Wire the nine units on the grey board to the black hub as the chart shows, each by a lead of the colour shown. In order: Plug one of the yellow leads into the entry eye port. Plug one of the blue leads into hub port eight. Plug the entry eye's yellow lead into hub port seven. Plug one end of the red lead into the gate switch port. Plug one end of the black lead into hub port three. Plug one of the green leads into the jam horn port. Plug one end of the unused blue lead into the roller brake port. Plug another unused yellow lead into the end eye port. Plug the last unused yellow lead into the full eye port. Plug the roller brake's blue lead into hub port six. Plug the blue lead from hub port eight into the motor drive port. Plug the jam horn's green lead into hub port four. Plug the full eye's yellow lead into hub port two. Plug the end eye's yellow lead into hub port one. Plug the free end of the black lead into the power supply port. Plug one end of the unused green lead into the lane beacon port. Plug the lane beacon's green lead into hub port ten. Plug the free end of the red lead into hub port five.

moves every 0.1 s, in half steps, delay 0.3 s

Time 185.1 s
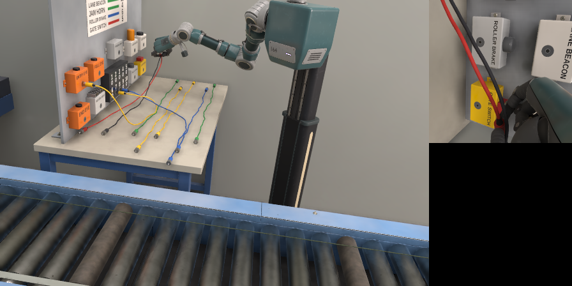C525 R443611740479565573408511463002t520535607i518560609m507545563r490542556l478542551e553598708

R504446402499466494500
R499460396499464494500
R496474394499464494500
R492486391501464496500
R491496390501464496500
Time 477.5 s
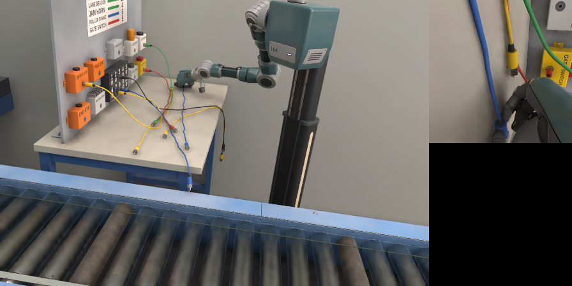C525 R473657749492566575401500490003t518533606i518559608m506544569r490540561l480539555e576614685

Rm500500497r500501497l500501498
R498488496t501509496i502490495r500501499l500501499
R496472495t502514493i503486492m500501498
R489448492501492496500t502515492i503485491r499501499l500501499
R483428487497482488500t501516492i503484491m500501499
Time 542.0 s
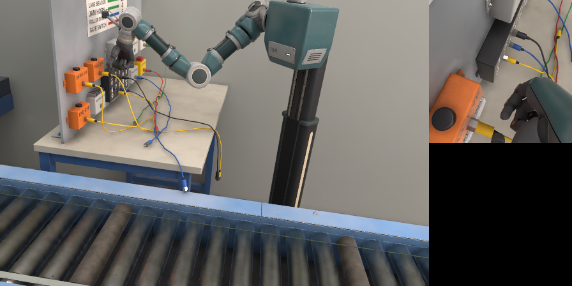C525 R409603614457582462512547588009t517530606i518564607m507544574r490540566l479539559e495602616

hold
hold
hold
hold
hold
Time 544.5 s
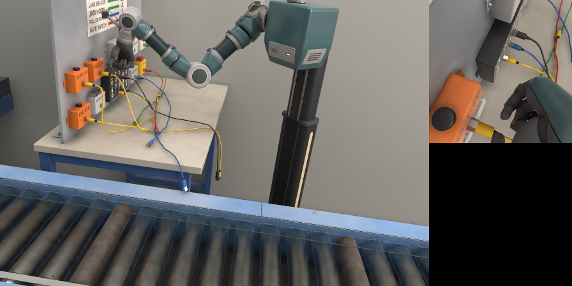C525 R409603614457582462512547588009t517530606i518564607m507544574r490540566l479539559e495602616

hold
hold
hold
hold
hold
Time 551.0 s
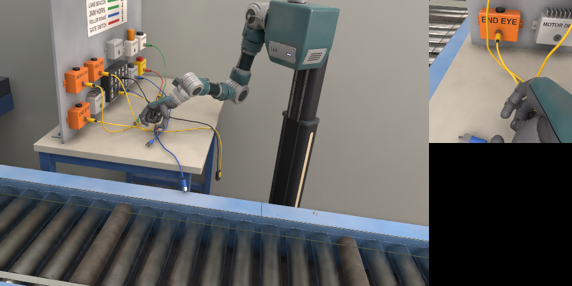C525 R455647574483583447405500531013t517527606i518566607m507544574r490540566l479539559e538627656

hold
hold
hold
hold
hold
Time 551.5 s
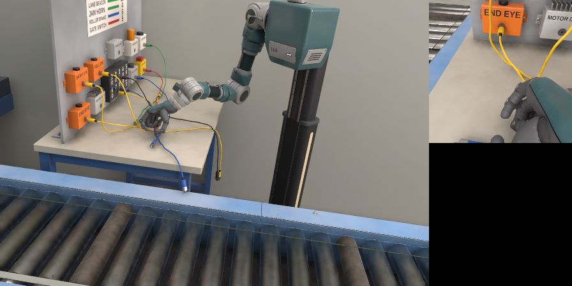C525 R455648574483583447405500531013t517527606i518566607m507544574r490540566l479539559e538627656

hold
hold
hold
hold
hold
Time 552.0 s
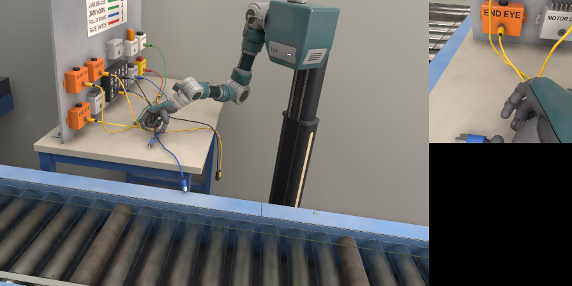C525 R455648574483583448405500531013t517527606i518566607m507544574r490540566l479539559e538627656

hold
hold
hold
hold
hold
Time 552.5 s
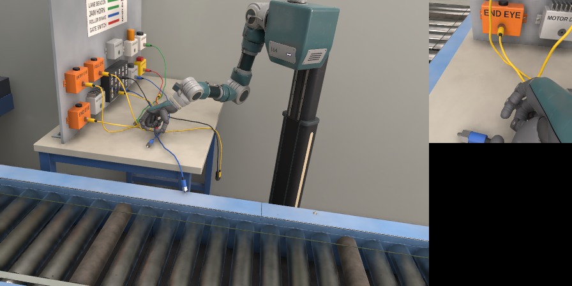C525 R455648574483583448405500531013t517527606i518566607m507544574r490540566l479539559e538627656

hold
hold
hold
hold
hold
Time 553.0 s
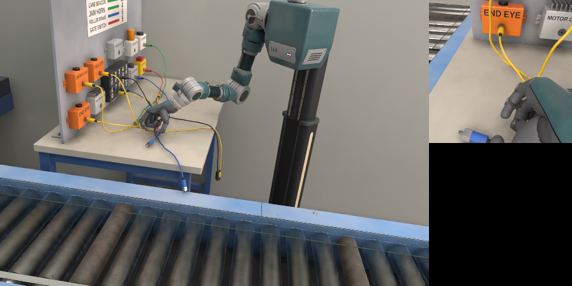C525 R455648574483583448405500531013t517527606i518566607m507544574r490540566l479539559e538627656

hold
hold
hold
hold
hold
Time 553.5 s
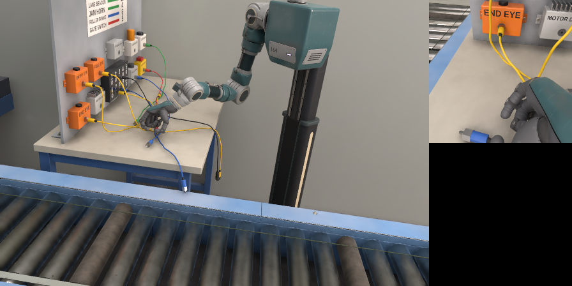C525 R455648574483583448405500531013t517527606i518566607m507544574r490540566l479539559e538627656

hold
hold
hold
hold
hold
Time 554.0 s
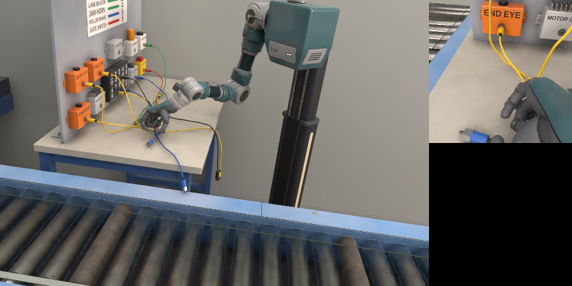C525 R455648574483583448405500531013t517527606i518566607m507544574r490540566l479539559e538627656

hold
R496522472500494500500
R493546450500490500500
R494550455500492500500
R499538482e496500495
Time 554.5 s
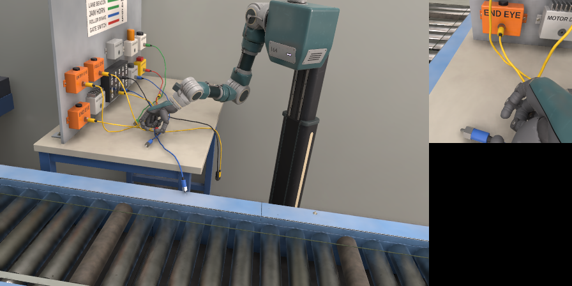C525 R455649572484583447404500530013t517527606i518566607m507544574r490540566l479539559e537627655

R504520498
hold
Rr500500501
hold
Rm499500501
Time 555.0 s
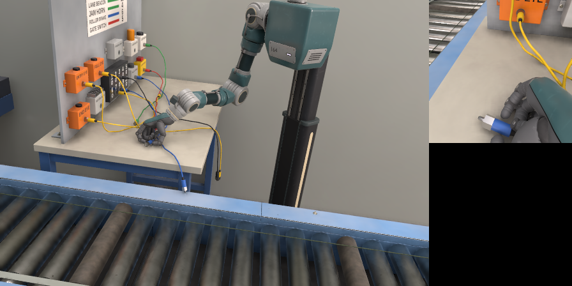C525 R454658567486583447403500526013t517527606i518566607m507544574r490540566l479539559e536627652

hold
hold
hold
Rm500500502
Rt500502500i500499500m500500501
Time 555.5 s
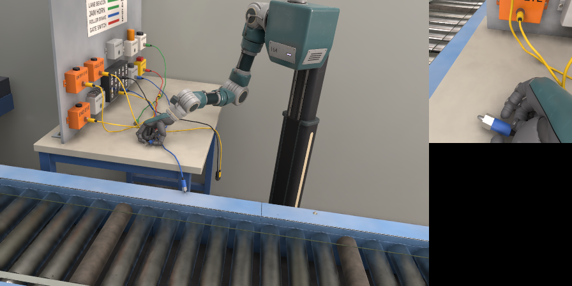C525 R454658566486583447403500526013t517527606i518566607m506544574r490540566l479539559e536627652

R501498498t500505500i500495500
R500496500
R500494500i500495500
Rt500497500i501495500
Ri501495500
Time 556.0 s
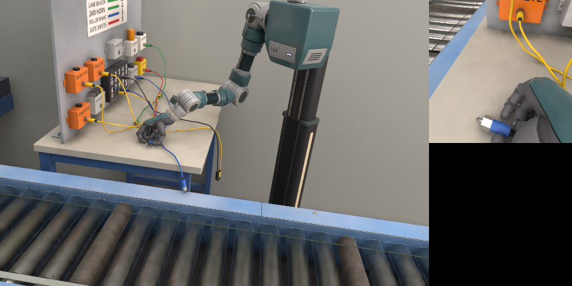C525 R454657566486584447403500526008t517531607i518563608m506543574r490540566l479539559e536627652

Ri501495500
Ri500495500
Ri500495500
Ri500495500
Rt500502499i500498499
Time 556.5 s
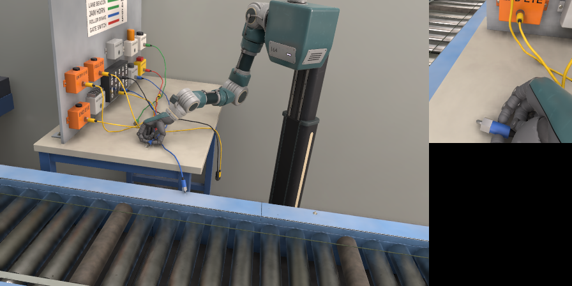C525 R454657566486583447403500526007t517528607i519557608m506543574r490540566l479539559e536627652

Rt501508497i501494496m500500498r500500498l500500499
Rt501512495i502490493m501500497r500500497l501500497
Rt501513495i502488493
Ri502487492m500500497r500500497l501501497
Rm500500497r500500497
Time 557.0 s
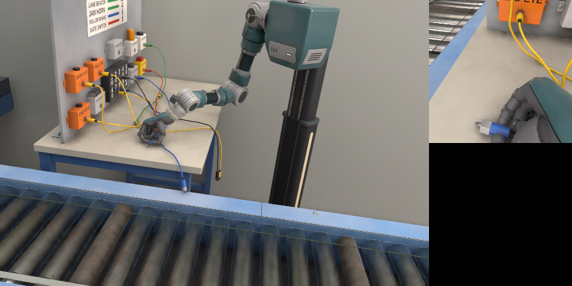C525 R454657567486583447403500526004t518531606i519555609m506543573r490540565l479539558e536627652

R502496501t502515491i502483488m500500497l500500498
R501482506t503524483i506475479m500500497r500500497l500500498
R499462512502502501500t504529478i508471473m500500497l500500498
R495436526505514504500t504529477i508471472m500500497r500501497l500501498
R491418541511528506500t503527480i507471475m500500497r500501497l500501498e497502485
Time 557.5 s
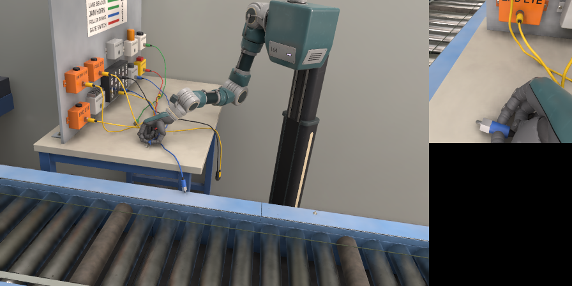C525 R454656567486583447403500526002t518533607i518556609m507543568r490540561l479540554e536627652

R488416552512534507500t503523484i507473479m500500497l500501498
R484424561514536508500t502521485i506473479r500501498
R481438571514536508500t503524482i507471476m500501498l500501499
R479448577514536508500t504527479i508469472r499501499
R478460581514536508500t504529476i508468469m500501499r499502499e484496501
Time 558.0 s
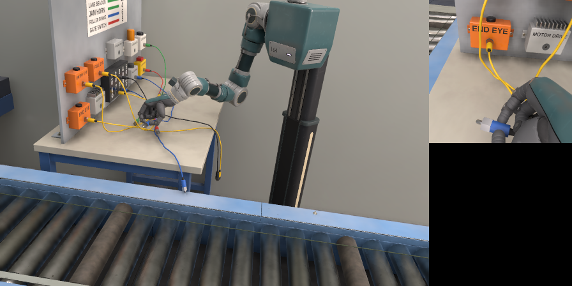C525 R450638579471586458412493546001t518534607i518557610m507544564r490541557l478541551e535628649

R478466581514536508500m500501500
R478476581514536508500t504529477
R478482579514536508500
R478490579513536510500e490496507
R481496578513536510500t504525481i508469473m500500499e489496512
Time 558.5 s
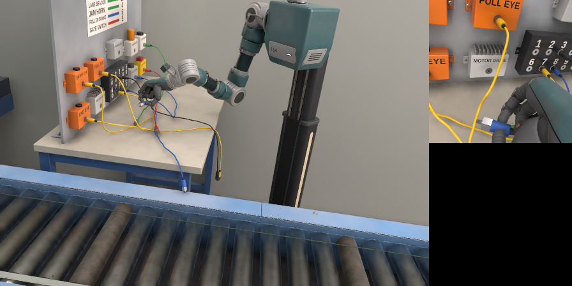C525 R443628600455587480431481570002t517535607i518558610m507545562r490543556l478542551e533627649

R483506578511536508500t503521485i507472478m500501498r500501498l500501499e491496508
R483510575511536508500t502517489i506475482l500501498e492498504
R481516571511536508500t501513492i505478486l500501499e489496502
R478520569512536507500i505479486m500499501r500501500
R473522565512536507500t501515491r500500501l501499501
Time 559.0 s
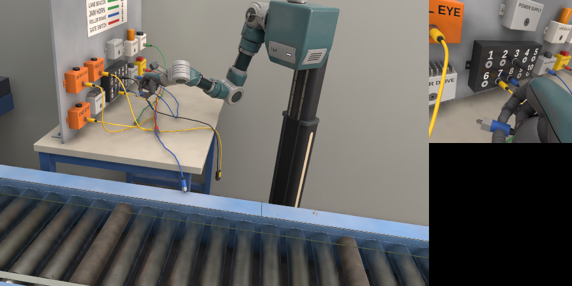C525 R437628622447584505459469586003t517534607i518557610m507546561r490543554l478543550e531626651

R467524560511536508500
R458528551511536508500
R450530542511536508500
R441530531511536508500t502517489i505480484m500500501r500500501l500500501
R440528522510532507500t502520487i505477482
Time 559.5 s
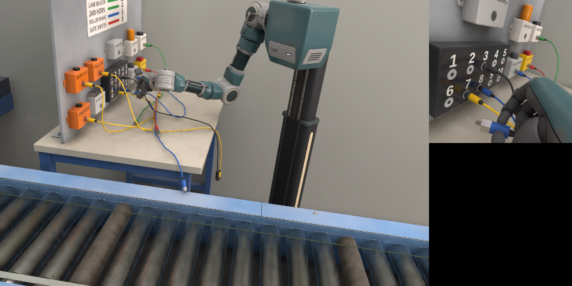C525 R428634639447579531490458590003t517533608i518556610m507545562r490543555l478542550e524625647

R455522513505518504500t502523484i506475479
R473514509t503526481i507473475
R486506505t504528479i508471472
R493502502t503525482i507473476m500500499r500500499l500500499
R497500500t502520486i506476480m500501498r500501498
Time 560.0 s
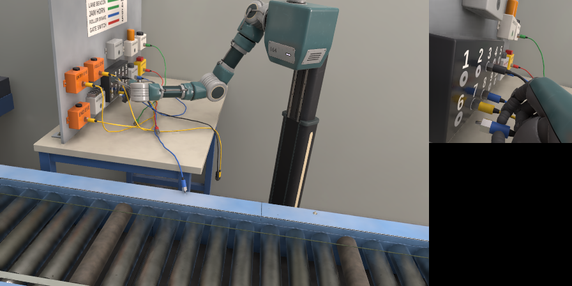C525 R415641645452574546512453587003t517533608i518556610m507545563r490543556l478542551e511619638

Rt501516490i505479485
Rt501515491i504480486
Rm500499501r500500501
hold
hold
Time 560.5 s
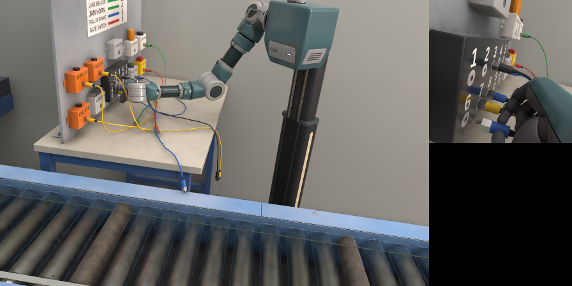C525 R414641646452575546511453588003t517533608i518556610m507546561r490544554l478542550e510618638

R491496496500504500500
R483496492500506500500
R488496493
hold
R504496501500500500500
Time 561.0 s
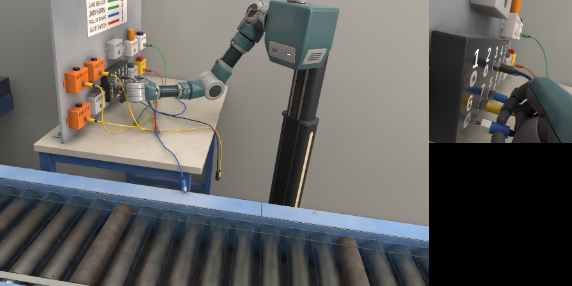C525 R412641645453575547513453587003t517533608i519556610m507545562r490544555l478542550e507616636

hold
hold
hold
R497498500501504498500
R494498501501506498500
R494498501500506500500
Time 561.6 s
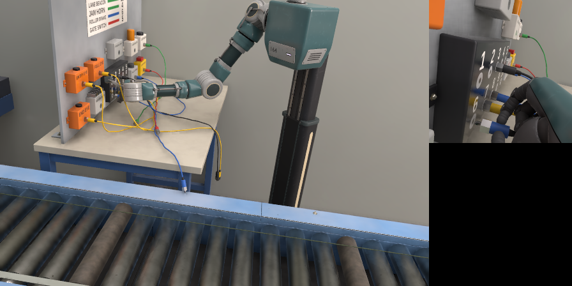C525 R411641645453575547513453587003t517533608i519556610m507545562r490544555l478542550e507616635

R494498501t501517489i504479484m500500501r500499500l501500501
R493498500
R490498500t502520487i505477481
Rt503523484i506474478
Rt504526482i507472475
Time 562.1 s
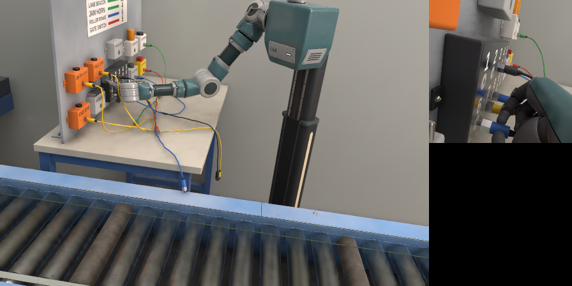C525 R410641645456575549516453587003t517533608i519556610m507545562r490543556l478542550e504614633

Rt505528479i508471472
Rt506530476i509469468
R496496499
R494496501
R492494501t505528478
